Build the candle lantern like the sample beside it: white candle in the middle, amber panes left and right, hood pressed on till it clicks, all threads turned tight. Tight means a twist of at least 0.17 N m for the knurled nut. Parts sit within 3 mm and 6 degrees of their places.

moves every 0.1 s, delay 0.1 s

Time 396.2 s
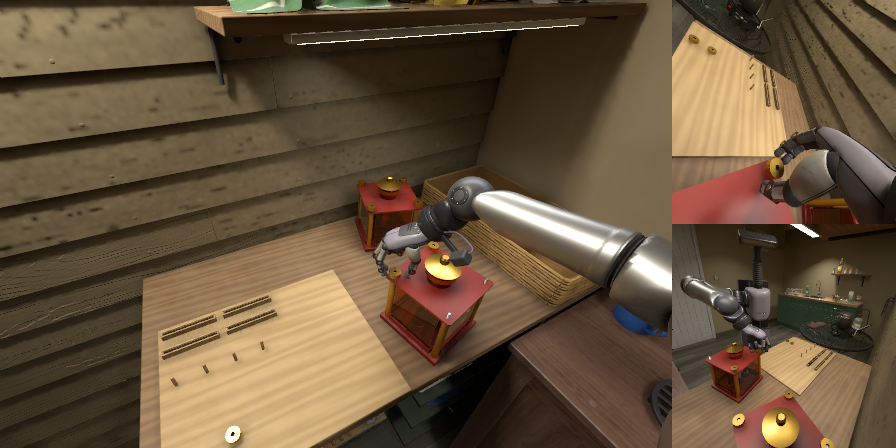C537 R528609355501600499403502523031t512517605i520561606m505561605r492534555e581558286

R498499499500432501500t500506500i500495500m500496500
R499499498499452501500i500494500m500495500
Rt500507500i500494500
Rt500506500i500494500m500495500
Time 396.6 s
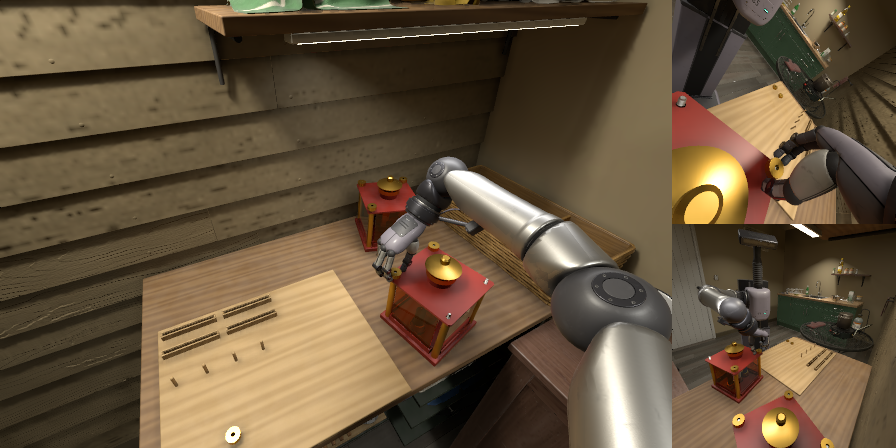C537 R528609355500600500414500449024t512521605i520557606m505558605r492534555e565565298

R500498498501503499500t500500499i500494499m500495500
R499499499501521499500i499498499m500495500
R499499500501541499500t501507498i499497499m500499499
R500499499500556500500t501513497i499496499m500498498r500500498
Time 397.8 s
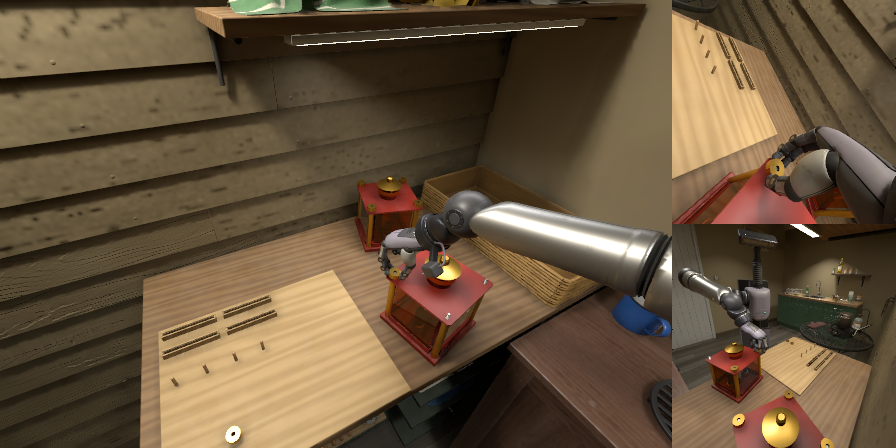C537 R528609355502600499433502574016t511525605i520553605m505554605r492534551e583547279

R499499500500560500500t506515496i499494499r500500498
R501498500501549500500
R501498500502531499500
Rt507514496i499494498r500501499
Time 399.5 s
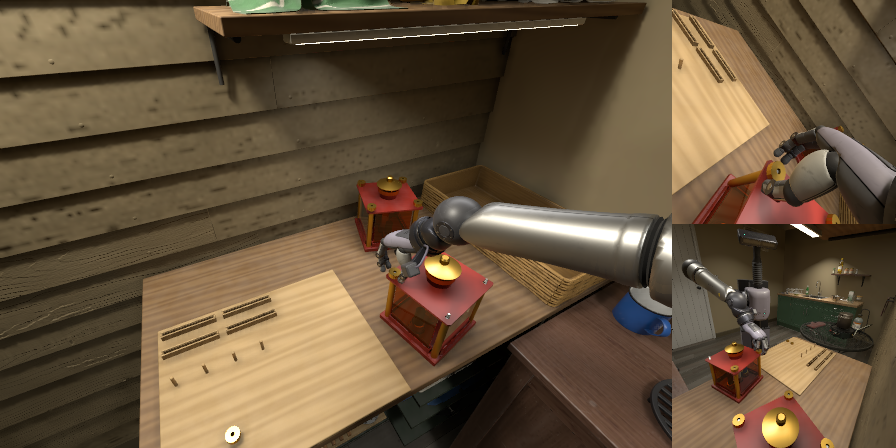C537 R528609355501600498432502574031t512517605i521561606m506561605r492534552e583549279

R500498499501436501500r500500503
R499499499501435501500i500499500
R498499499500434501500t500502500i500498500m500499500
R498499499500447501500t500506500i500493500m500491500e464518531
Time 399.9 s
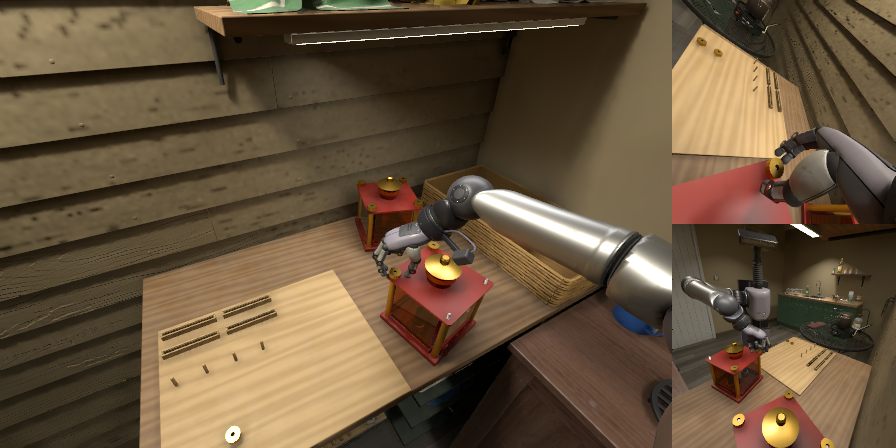C537 R528609355501600500402501519032t512517605i520562606m506561605r492534555e581558286

R498499499500468501500m500490500
Rt500506500i500493500m500495500
R500499498500498500500t500505500i500495500m500496500
R500499498500514499500t500505499i499496499m500497499
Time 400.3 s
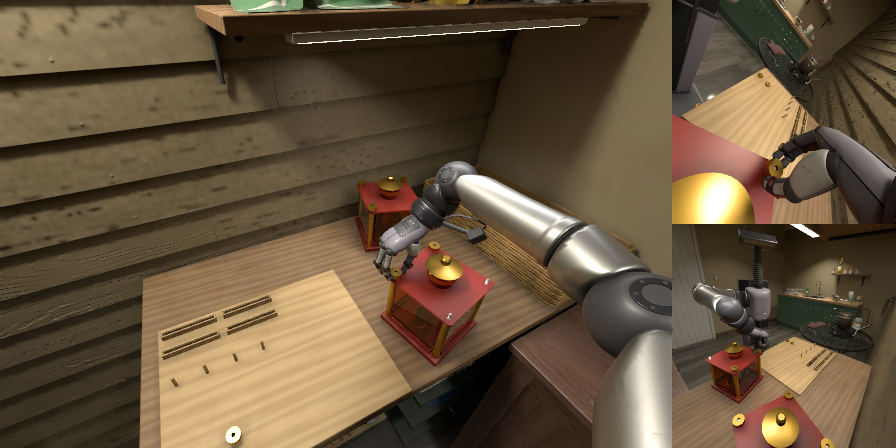C537 R528609355500600500404500473020t512522605i520555606m506554606r492534555e572562294

R499499499500535499500t501512496i499493497m499492497r500501498
R500499499501553499500t502516495i499492497m499491496r500500497
R500499499501562500500t503515495
R499499499501565500500t505516495i498490497r500500498e526474466
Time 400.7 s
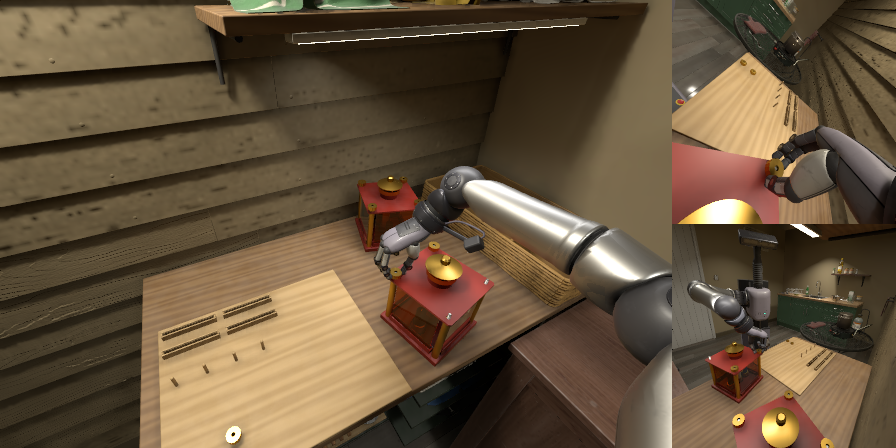C537 R528609355502600500401502512015t510525604i521554605m505552605r492534553e581558286

R498498498501565501500t507517494i497489497m500491496r500500498
R497498498501563501500t508519493i497488496m500490495r500500498
R496499498501560501500r500500498e465432482
R497499498501557500500t511520493i498490496r500500498e436422486
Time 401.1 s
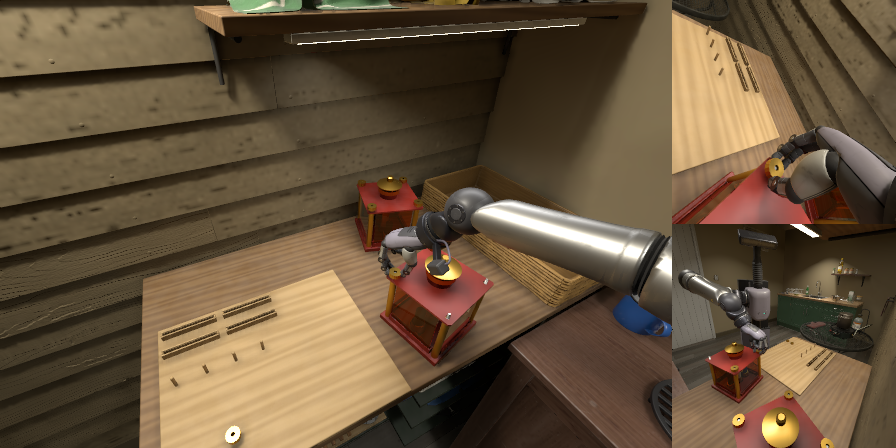C537 R528609355501600499435501576013t506526603i520552605m505552605r492534551e580543278

R498498498501555500500t514520493r500500498
R499498498501552499500t517520493r500501498
R500498498501551499500t519520493m499490496
R498499499500495500500
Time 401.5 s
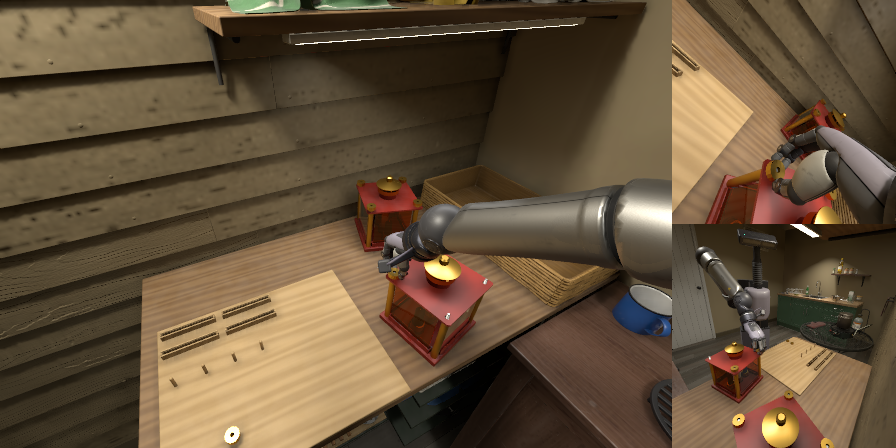C537 R528609355500600499483501599011t502527602i520550604m505552604r492534549e560525275

Rt520518493i497489496r500501499
Rt511516495i498490497m500493497
hold
Rt505517494i498488496m501497499r499501499
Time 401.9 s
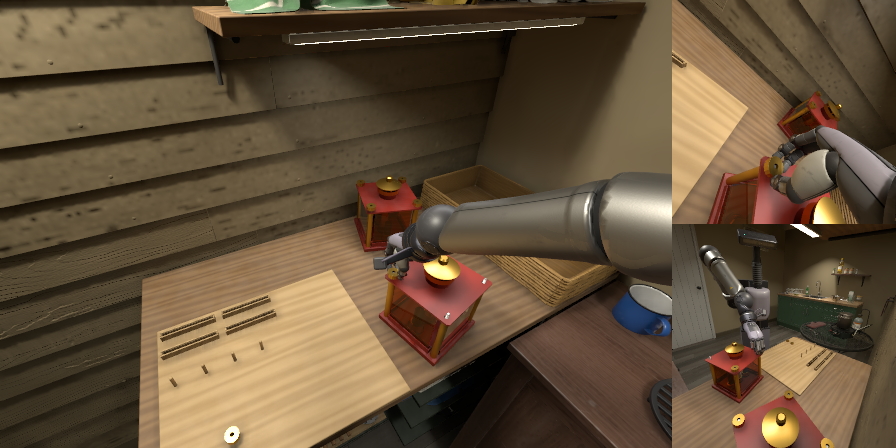C537 R527609355499600499480501598009t507529603i520554605m504547603r492536547e561527275

Rt505515494
Rt504509497i499494498m500498499
R496498499t502502500i500499500m499499500r501499501
R496497499t501499500i501502500m499501500
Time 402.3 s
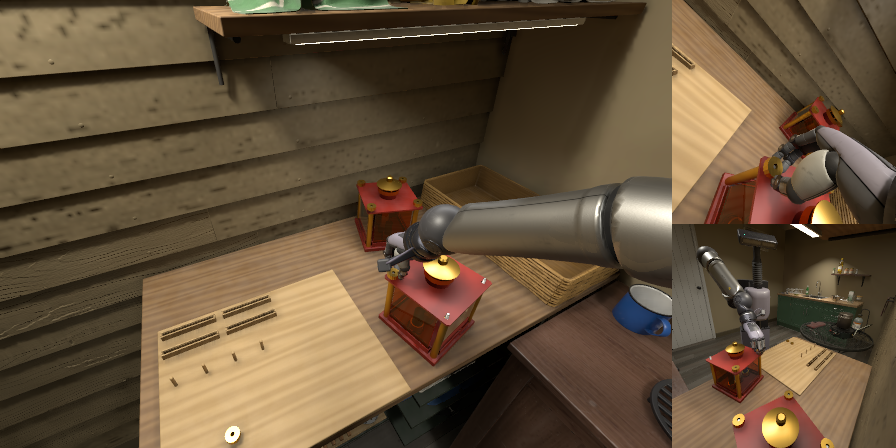C537 R528609355500600499479501598010t505528603i520553605m505547603r491536546e562527276

R496496499t501498500i500503500m500503500
R497496499t501497500i500504500m500504500
Rt503494500i500506500m500507500r500500501
Rt506490501i500507500m501512501r500499504
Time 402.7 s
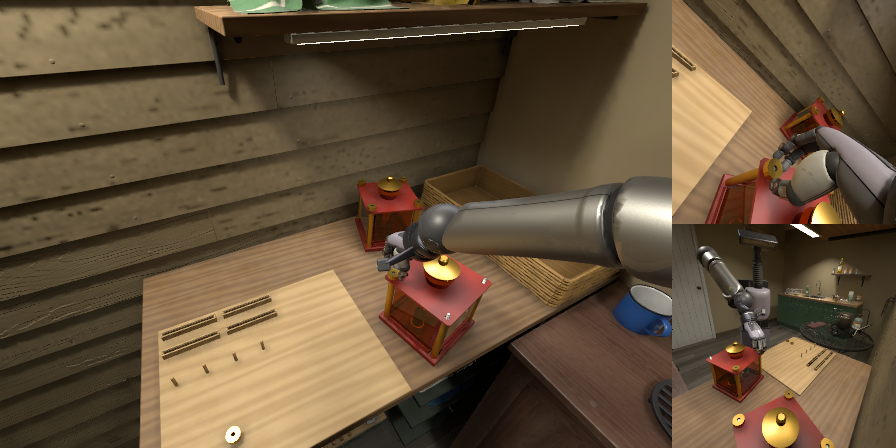C537 R528608355500600499479501598018t505524603i520557605m504551604r492535547e563527275

R499498500t508490501i500505500r500498505
Rt506494501r500499505
Rt503499501r499500504
hold
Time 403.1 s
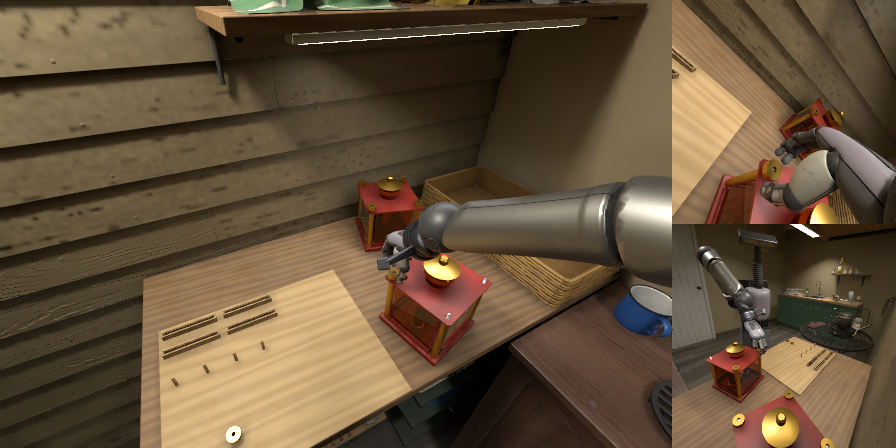C537 R528608355500600499479501598035t512515604i520562605m505562605r492534552e563527275

R499496499m500500501r500500502
R499491499
R499488499
R499489499
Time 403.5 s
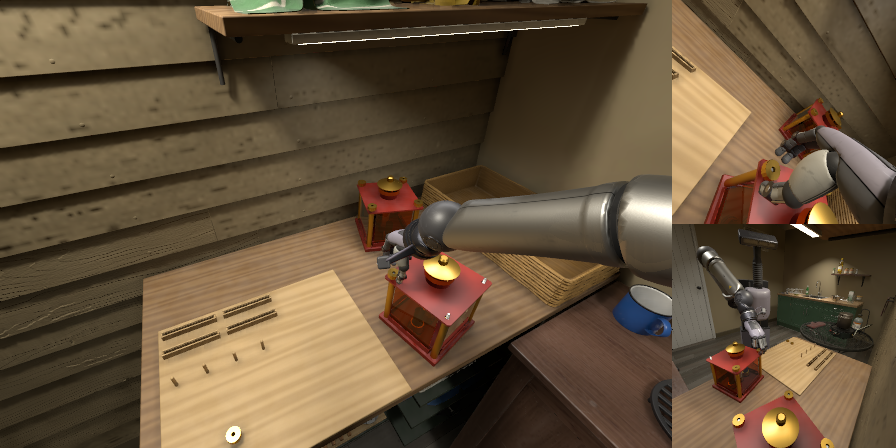C537 R528607355500600499479501598035t513515605i520563605m505563605r492534555e564527275

hold
R499496500
hold
hold
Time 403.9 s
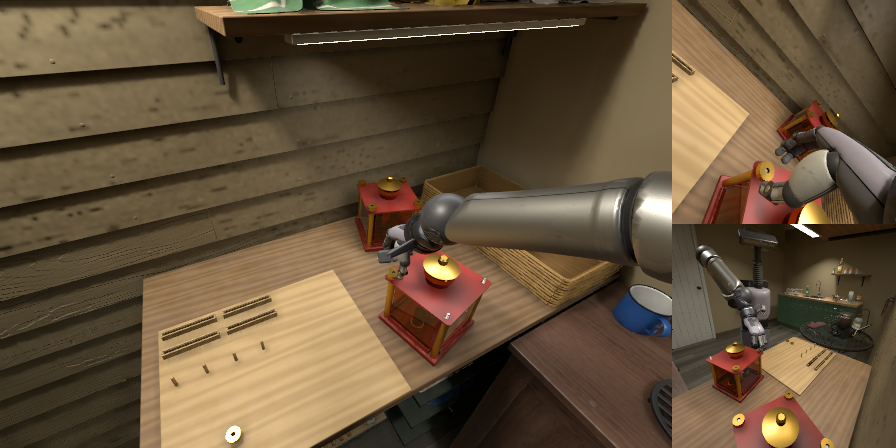C537 R528604355500600499479501598034t513516605i520563605m505562606r492534555e565526274

R499499499
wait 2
R498503498501500500500
R497507496
R496510496
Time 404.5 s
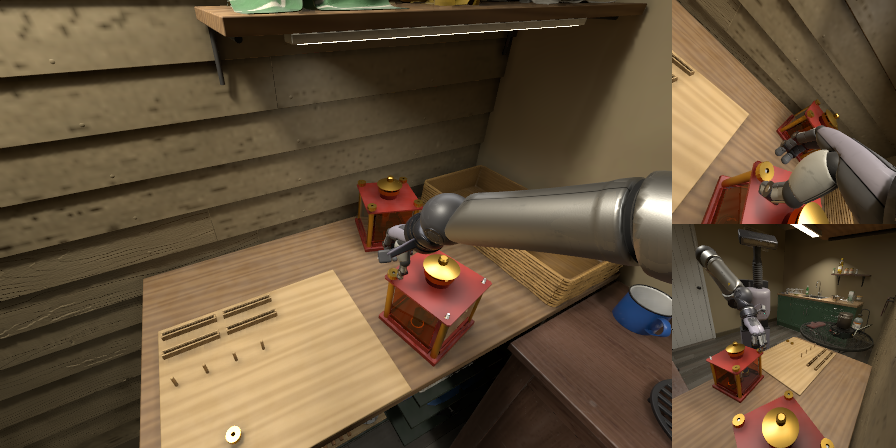C537 R528605355500600499479501598034t513516605i520563605m505562606r492534555e565526274

R497511498
R498508499
hold
R499501499
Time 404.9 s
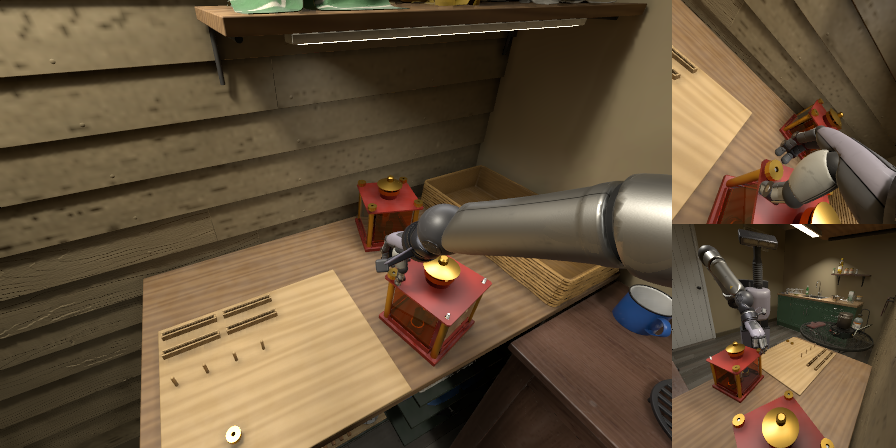C537 R527608354500600500479500598034t513516605i520563605m505562606r492534555e562526275

hold
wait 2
R500500500501500499500t500504499i500498499m500498499
R500500500501497499500t500510498i499495499m500495498r500500499
R499500500501486500500t500504499i500498500m500498499r499500500
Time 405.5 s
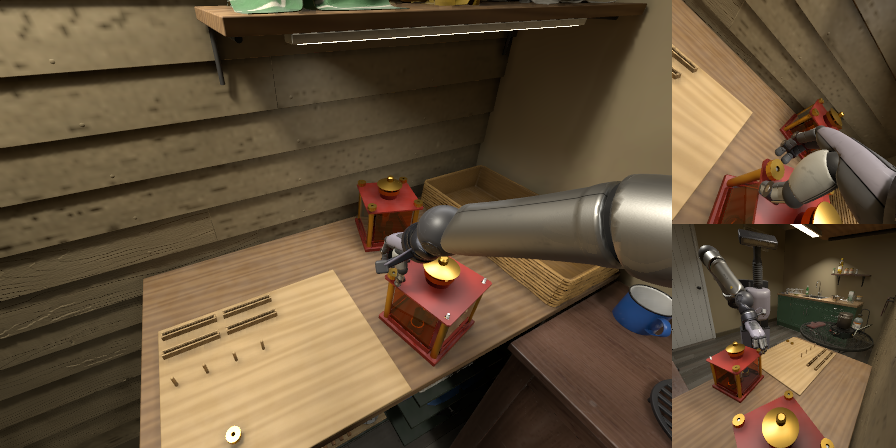C537 R527608354500600500479500598033t513516605i520562605m505562605r492534555e562525275

R498500500500473500500t500498501i500501501m500501501
R500500500500464500500m500502501r500500501
R502499500500462500500t500501501i500497500m500497501
R502498500501473501500t500505500i500494500m500495500
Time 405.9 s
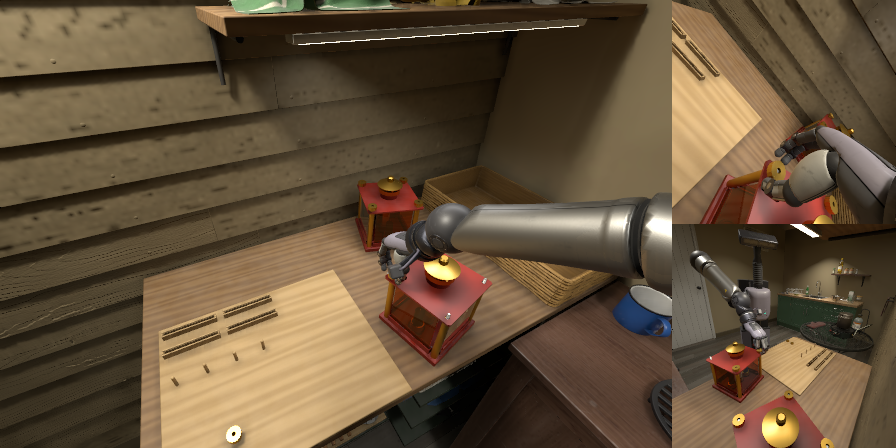C537 R527609354501600500456500590030t513518605i520561606m505561605r491534555e574534276

Rt500506500m500495500
Rt500506500i500495500m500495500
R498499499500503500500t499500500i500495500m500495500
R498500499500519499500t500506498i500497499m500498499r500500499
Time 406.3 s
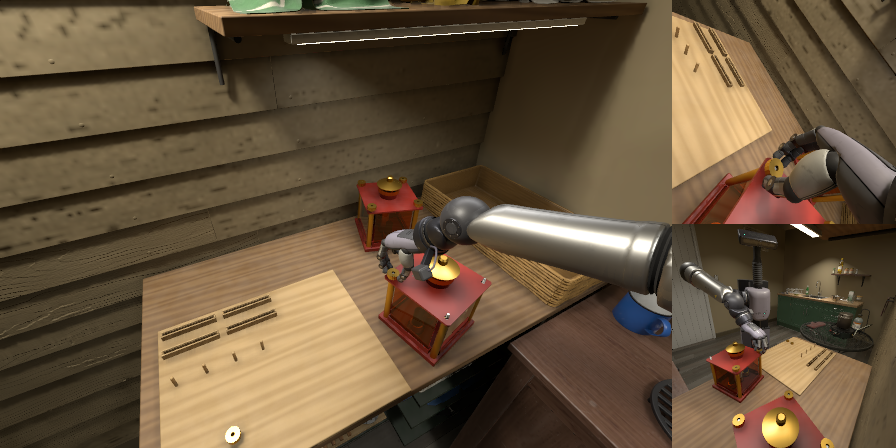C537 R527609354500600501436499577020t513522605i520555606m505555605r492534556e582544277

R497501499499536499500t501515495i499494498m500495497r500500497e456452494
R498500499500547499500t503523491i498491496m500492495
R499499499500550500500
R501498500501549500500t505522492i499491497m499489496r500500498
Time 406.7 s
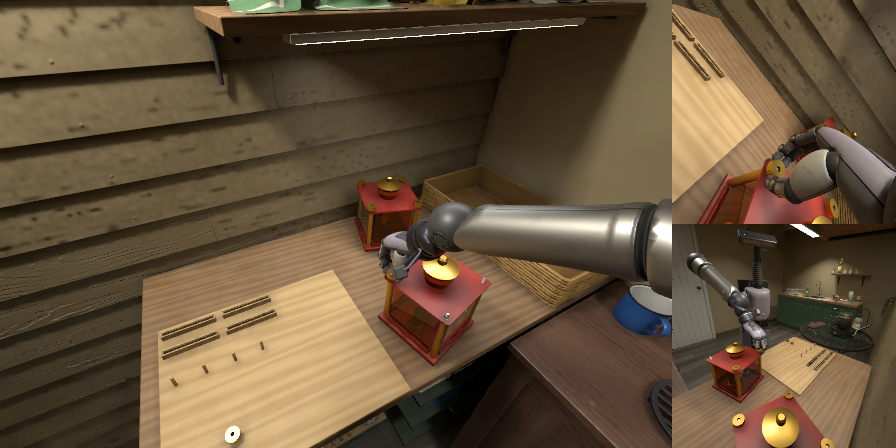C537 R527609354501600500463500593016t511525604i520552605m505554605r492534553e570531276

R502498501501547500500t507520493i499492498r500500498
R502498501501535499500t509520493m499487495r500500498
R502498500501521499500t510520493r500500498
hold
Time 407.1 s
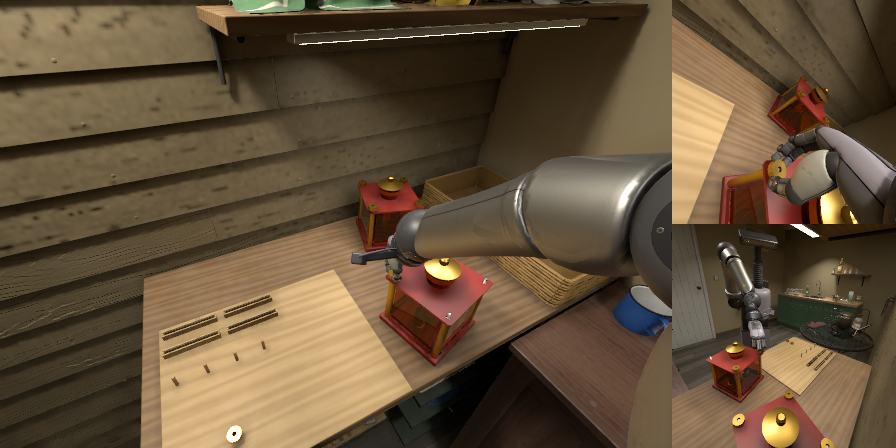C537 R527609354500600500514500599014t507526603i521550604m505555605r492534551e542520274

Rt513521493r500500498
R502499500
Ri497490496m499491496r500501498
Rt505512497i498494498m500495498r500500499
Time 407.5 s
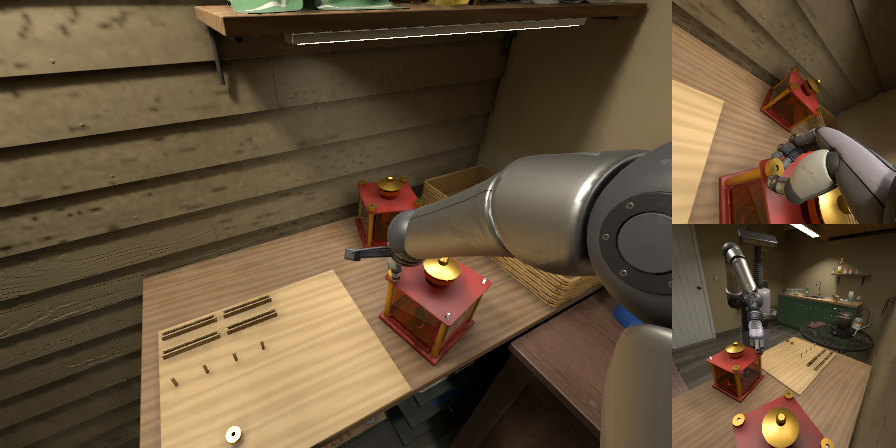C537 R528609354501600501522499598015t510525604i521553605m505552604r492534549e538519273

R498499500500499500500t500501500i500499500m500499500r500500501
R499499500500491501500t499499500i501501500m500502500
R499499499500474501500t500498500i501503500m500503500e549507503
R498500499499458501500t501497500i500504500m500504500
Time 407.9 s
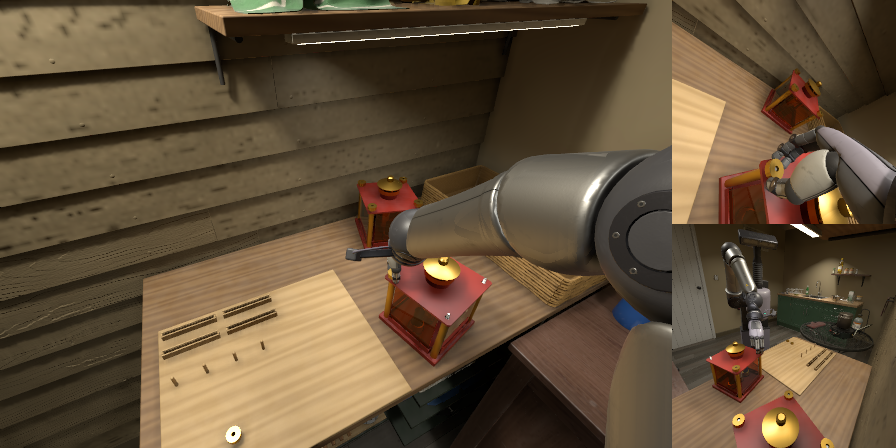C537 R528608354501600501516499599018t508523604i521554605m505554605r492534549e539519274

R499500499500448500500t502494500i500507500m500507500r500500501
R500500500500444500500t502495500m500507500r500500503
R501498500501444500500t502497500i499504500m500504500r500500504
R502498500501452501500t503506500i499495500m500493501r500500505
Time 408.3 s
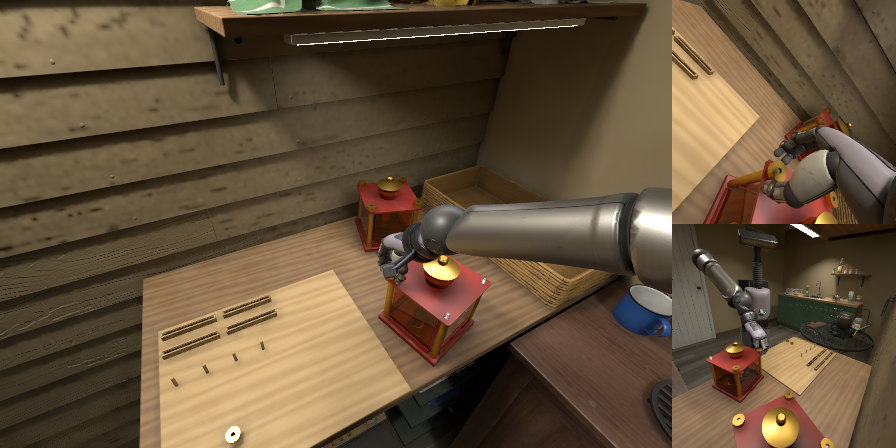C537 R526609354501600500452501588031t511518604i521561605m505562605r492534552e575537277

R503498500501469501500t502506500i499495500m500489501
Ri500495500m500493500
R499498499501496500500t501500500i500495500m500495500
Rt500502500i500499500m500498499
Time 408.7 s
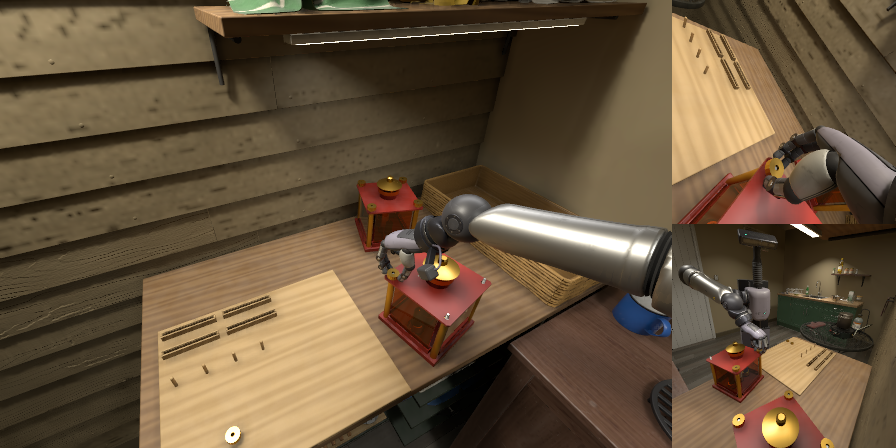C537 R527609354500600500431500572020t512523604i520556605m505554606r492534555e583547278

R499499499500501500500t501508498i499497499m500495498r500500499
Rt501514496i499495498m500493497r500500497
Rt502516495i499493498m500492497
hold
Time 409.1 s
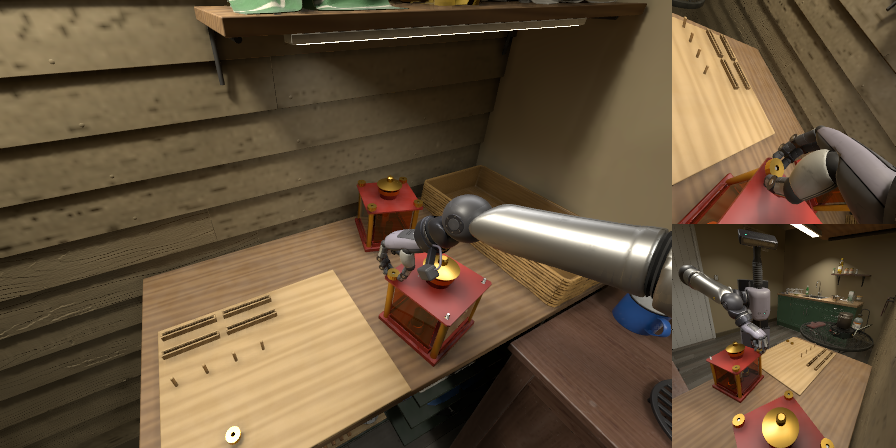C537 R528609354500600500431500573016t512525604i520554605m505552605r492534553e583547278

Rt502516495i499492497m500491496r500500498
R498499499500501500500m499490496r500500498
R498499499500507500500r500500498
R498499499500514499500t502517494i499492498r500500498
R498499499500520499500t503518494r500500498e486476495
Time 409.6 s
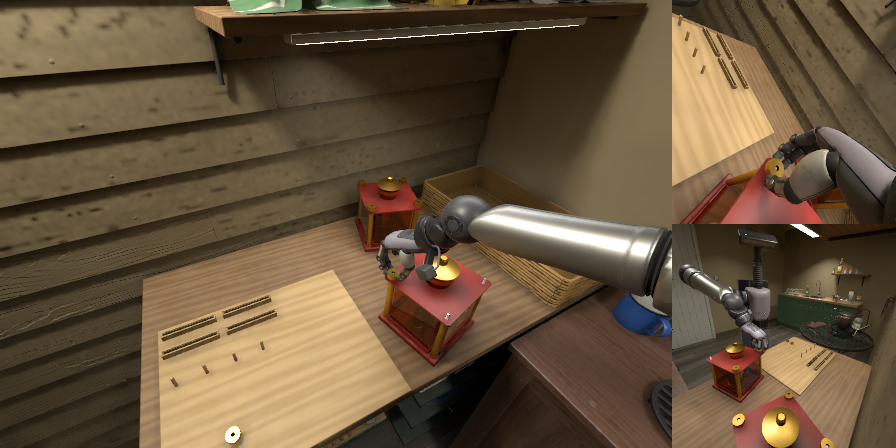C537 R527609354500600500436500577015t511524604i520553605m505552605r492534550e582544277

R498499499501523499500t504519494m500490496r500500498
R499499499501523500500t505521492i499491497m500489495r500501498
R499499499500523500500t507522492
R499499499500519500500i498493497m500488494
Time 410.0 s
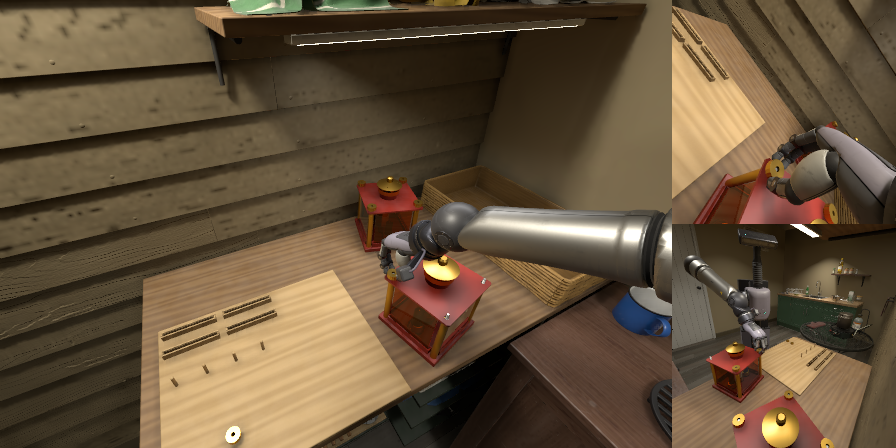C537 R527609354500600501458499591015t507525604i520552605m505553606r492535548e574535276

R499499499500515500500t510521493r500501499
R500499499500511500500
R500499499500509500500t513521493m498486494
R500499499500508500500
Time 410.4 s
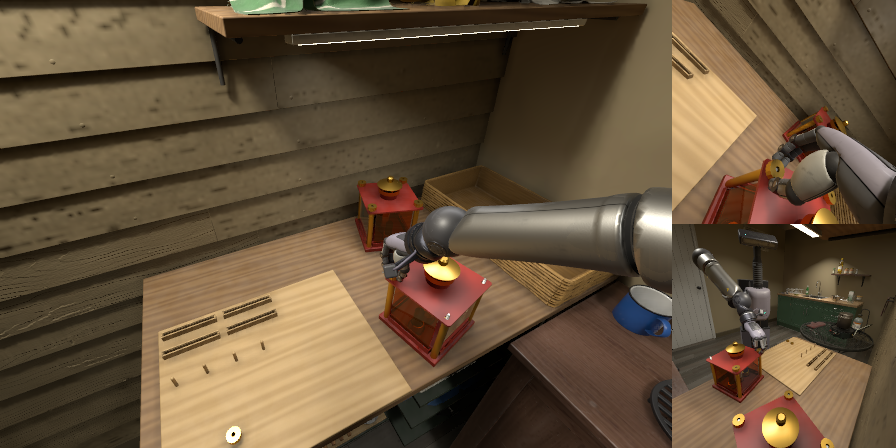C537 R527609354500600501470499596015t506525603i520552604m507553606r492536547e568530275

R500499499500508500500
R498499499500508500500t513521492i498491497m500488494
R498499499500508499500
R496498499500508499500t512520492i498488496m500493496
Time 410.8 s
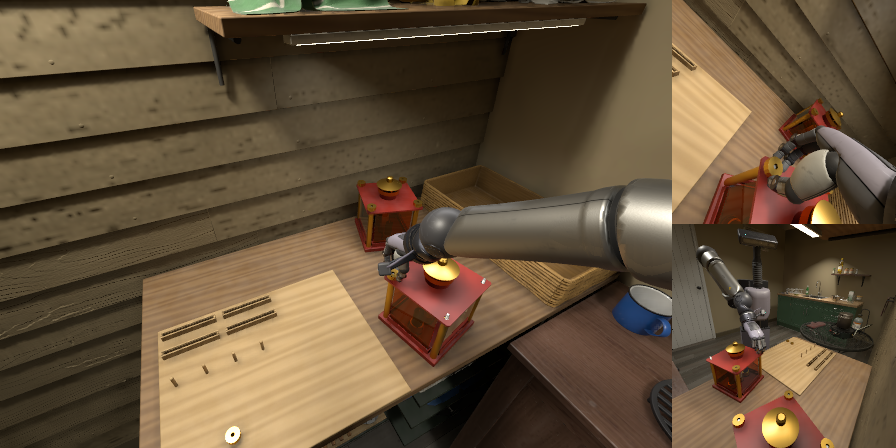C537 R528609354500600501479499598012t509526603i520554605m505549604r492536547e563527275

R495498498500508500500
R495498498500508500500e486494499
R495498499500508500500
R495498499500512500500
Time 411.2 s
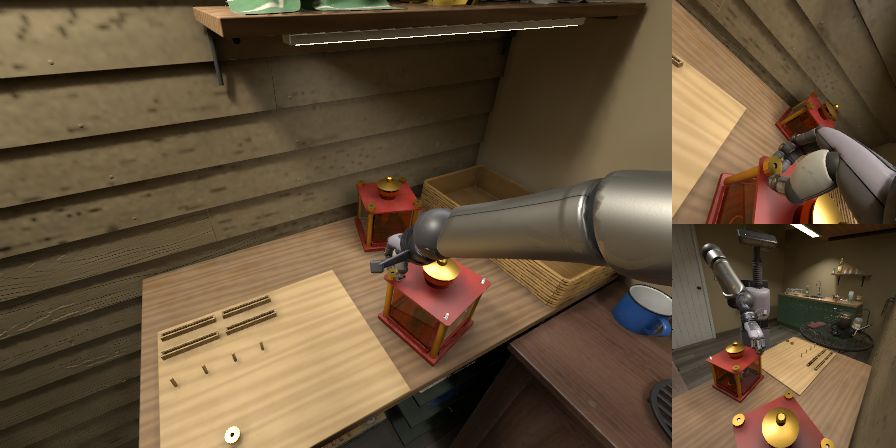C537 R528609354501600500489500599012t509527603i519554605m505549604r492536547e556523274

R495498499500517500500
R494498499501517500500t513519492m500493497
R494498499501514500500
R494498500501510500500t513520492i498487496m500496499
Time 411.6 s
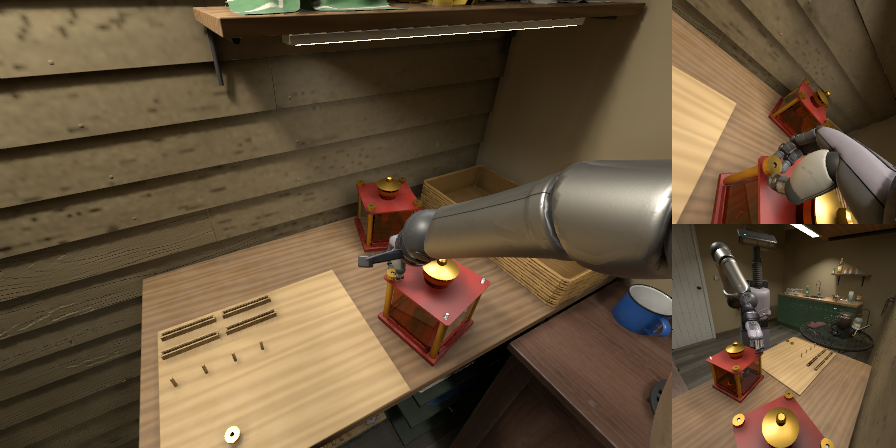C537 R528609354501600500505500600011t510527603i520554605m505547603r492536547e549521274

R494499500500508500500
R494499500500508500500
R494499500500508500500
R494499500500512501500
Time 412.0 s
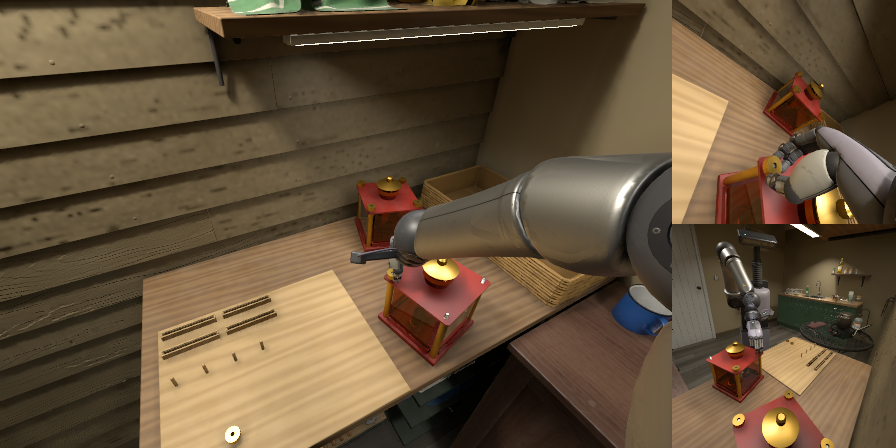C537 R528609354501600501515499599012t511526603i520554605m505548604r492536547e543520274

R494499500500516501500
R495499501500517500500
R495499501500514500500
R495499501500510500500
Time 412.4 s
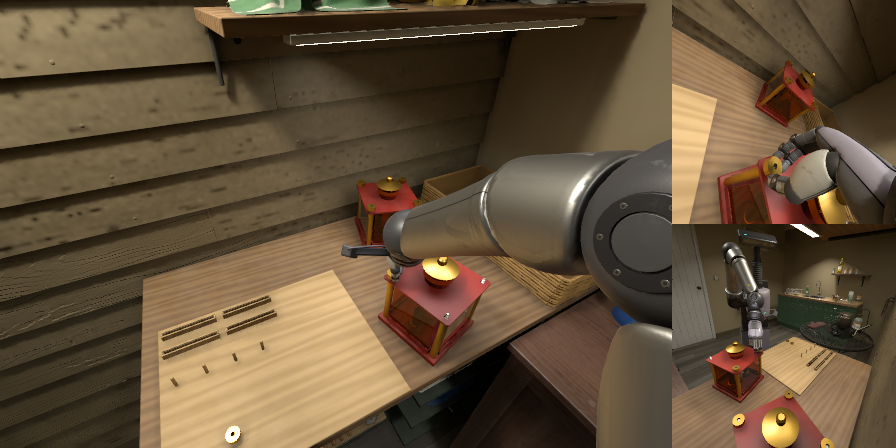C537 R528609354501600500533499594012t510527603i520554605m505549604r492536547e536520274

R495499501500508500500
R495499501500508500500t514520492
R494499501500508500500
hold
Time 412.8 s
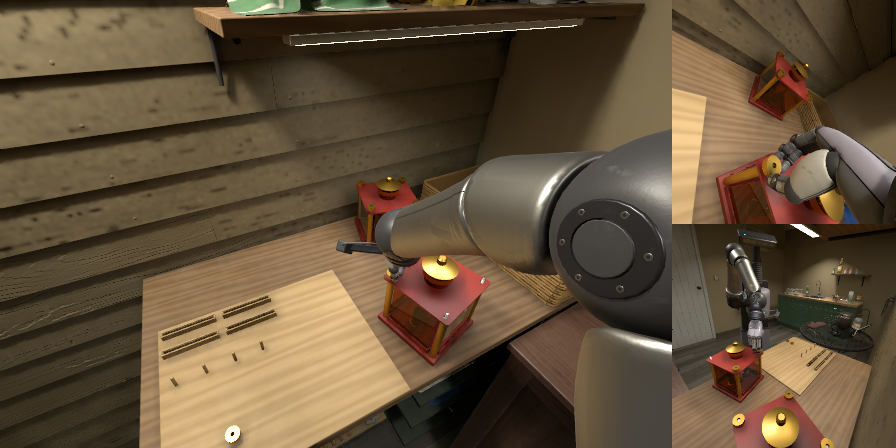C537 R528609354501600500542499591011t511527603i519554605m505547604r492536547e532520275

hold
hold
R494499502500481501500t512518493m500497499e523500500
R494499502500464501500t511515495i499491497m500499500e545501500
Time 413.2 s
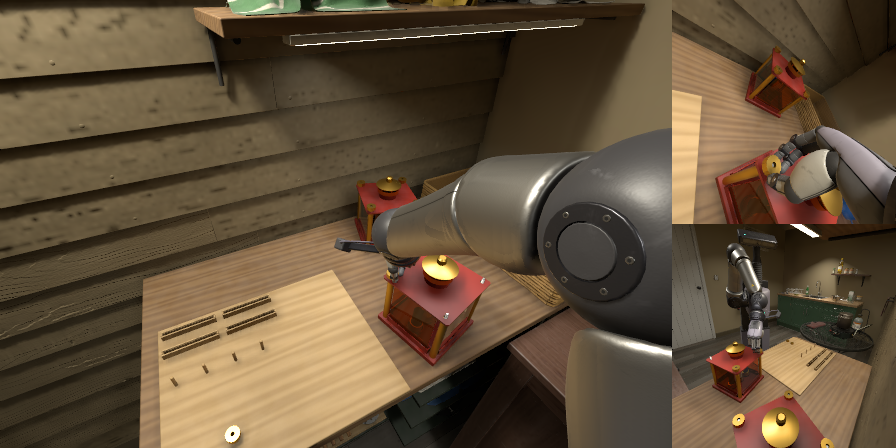C537 R528609354501600500541500591010t511527603i519554605m505546604r492536547e533520275

R494499502500465501500t510512496i499492498m500501500e545502500
Rt508510497i500492498e527502500
R492499502501491500500t505509497i500493498m500503501
Rt503507498m500499499
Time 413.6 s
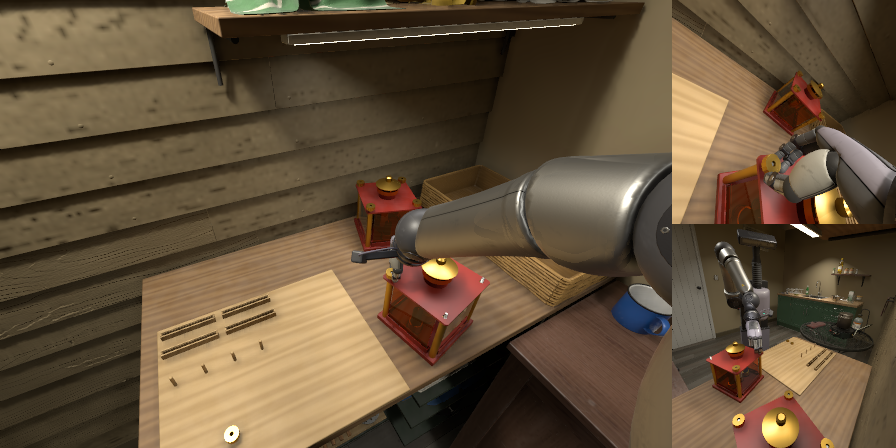C537 R528609354501600500513500599013t514526604i519555605m505547604r492536547e543520274

hold
Rm500499499
Rt503504499i500497499
R494498500t500501500i500501500m500500501
R494497500t500499500i500502500m500502501
R494496500t501498500i500503500m500504500
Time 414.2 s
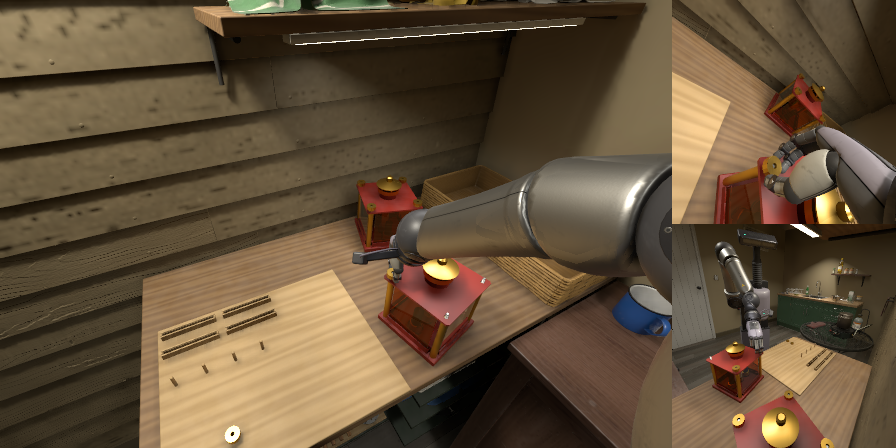C537 R528609354501600501511499599015t512524604i520556605m505547604r492536547e544520274

R494496500t501496500i500504500m500505500
Rt501492500i500507500m501513500r500499502
Rt500493500i500504500m501514500r500499504
Rt500496500r500498505
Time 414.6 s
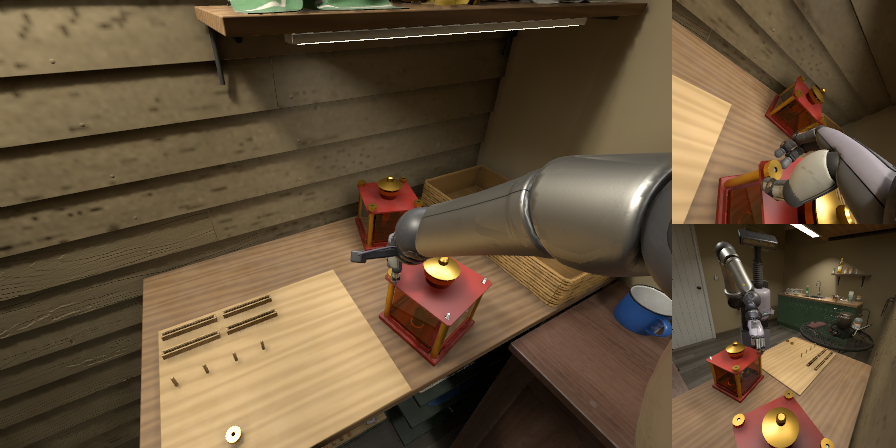C537 R527608354501600501511499599028t513518604i520562605m505557604r492535548e545520274

Rm500504501r500499505
Rm500499501r500499504
Rr500500503
hold
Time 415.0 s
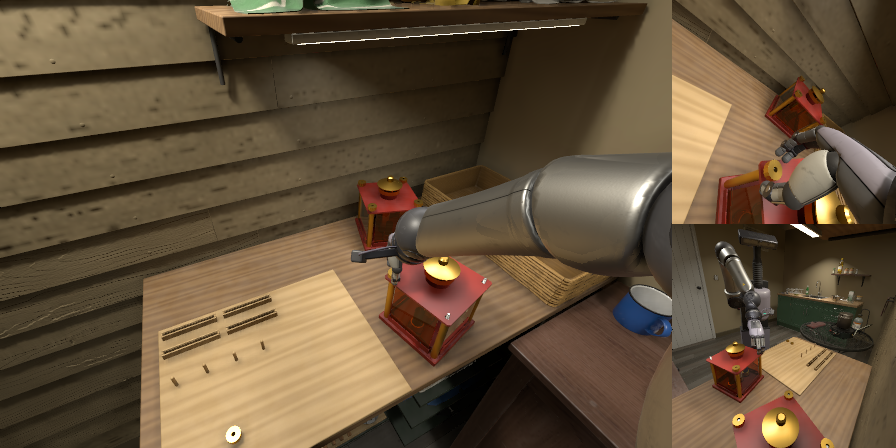C537 R527608354501600501511499599034t513516604i520562605m505563605r492534555e545520274

R500496499r500500501
R500491499
R499488499
R499489500
R499492500
